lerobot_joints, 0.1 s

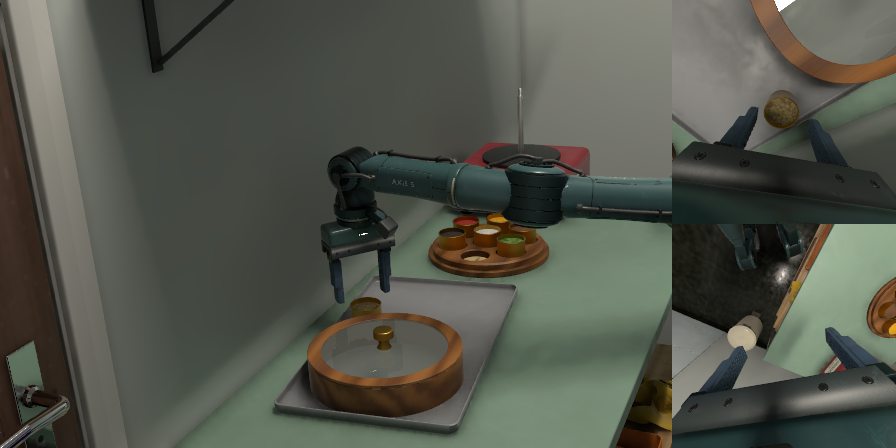R joints 137 3 -105 68 -42 98 -118, 415 31 290, 0 0 -100, 0 100 0, 110. L joints -14 100 6 47 103 -91 -33, 300 744 71, 1 0 -100, -14 99 -1, 70. Torso joints 265. Base. Camera -1095 1052 705, 92 -18 -34, -22 -97 -8
{"right_j1.pos": 136.9, "right_j2.pos": 2.7, "right_j3.pos": -105.2, "right_j4.pos": 68.1, "right_j5.pos": -42.5, "right_j6.pos": 97.8, "right_j7.pos": -117.7, "right_grip.pos": 100, "left_j1.pos": -13.9, "left_j2.pos": 100.1, "left_j3.pos": 6.2, "left_j4.pos": 47.3, "left_j5.pos": 103.2, "left_j6.pos": -90.6, "left_j7.pos": -32.9, "left_grip.pos": 64, "t1.pos": 264.5, "forward.pos": 0.0, "left.pos": 0.0, "turn_left.pos": 0.0}

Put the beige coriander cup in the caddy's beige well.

{"right_j1.pos": 136.9, "right_j2.pos": 2.6, "right_j3.pos": -105.2, "right_j4.pos": 68.1, "right_j5.pos": -42.5, "right_j6.pos": 97.8, "right_j7.pos": -117.7, "right_grip.pos": 100, "left_j1.pos": -14.0, "left_j2.pos": 100.0, "left_j3.pos": 6.2, "left_j4.pos": 47.7, "left_j5.pos": 103.1, "left_j6.pos": -90.2, "left_j7.pos": -32.5, "left_grip.pos": 64, "t1.pos": 264.5, "forward.pos": 0.0, "left.pos": 0.0, "turn_left.pos": 0.0}
